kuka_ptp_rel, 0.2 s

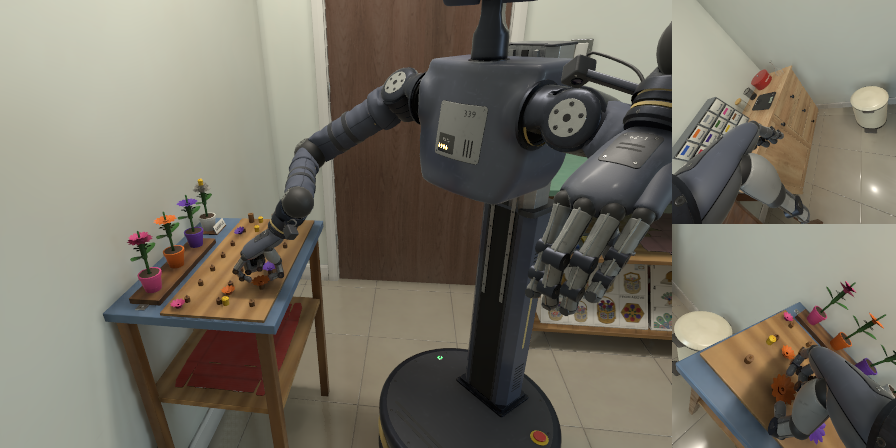R joints 42 47 -67 112 18 -85 88, 513 -233 26, 1 0 -100, 89 -45 1, 25, tips 16 19 106, 16 74 108, 6 44 67, -10 40 60, -21 40 54. L joints 18 74 23 117 78 -100 21, 423 441 360, 0 0 -100, -100 0 0, 96, tips 15 12 123, 21 -106 124, 4 -106 125, -13 -107 122, -28 -104 102. Torso joints 674. Base. Camera 803 624 588, -46 -78 -43, -85 53 -5

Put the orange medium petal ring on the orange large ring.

R: PTP_REL {A1 0.72, A2 0.47, A3 0.76, A4 1.33, A5 1.11, A6 -1.34, A7 -0.54}
R: GRIP(9.8)
R: SET_middle({middle_x 0.0, middle_y 0.0, middle_z -1.0})
L: PTP_REL {A1 -0.05, A2 -0.07, A3 0.12, A4 0.02, A5 -0.02, A6 -0.07, A7 -0.03}
